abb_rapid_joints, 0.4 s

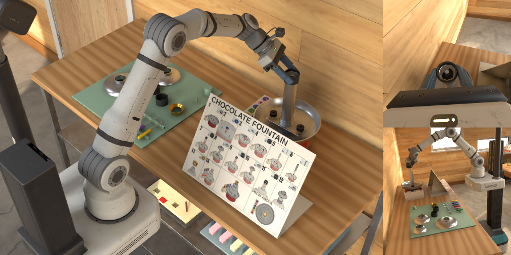R joints -2 37 81 -56 57 -80, 736 -136 308, 28 -69 -67, -93 -37 0, 49. Torso joints 532. Base. Camera -453 -906 1384, 50 53 -68, 71 -71 -3
MoveAbsJ [-1.7,36.9,81.3,-56.3,57.1,-79.8], vmax, fine, tool0;
g_MoveTo 49.0;
Set_torso [531.6];
Set_base [0.0,0.0,0.0];

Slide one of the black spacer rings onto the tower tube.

MoveAbsJ [-1.7,41.9,85.0,-61.6,52.7,-70.7], vmax, fine, tool0;
g_MoveTo 39.2;
